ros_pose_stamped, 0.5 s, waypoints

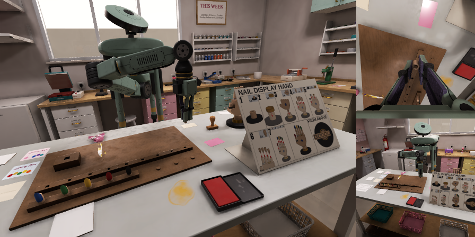R 688 111 158, -3 0 -100, 94 34 -3, 14. Base. Camera 1282 -126 378, -89 31 -34, 34 94 -6
pose: {position: {x: 0.6877, y: 0.1112, z: 0.1578}, orientation: {x: -0.574, y: -0.819, z: 0.009, w: 0.011}}
gripper: {position: 0.0141}
base: {forward: 0.0000, left: 0.0000, turn_left: 0.000}

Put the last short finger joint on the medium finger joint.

pose: {position: {x: 0.6334, y: 0.2701, z: 0.2570}, orientation: {x: -0.562, y: -0.827, z: 0.004, w: 0.006}}
gripper: {position: 0.0000}
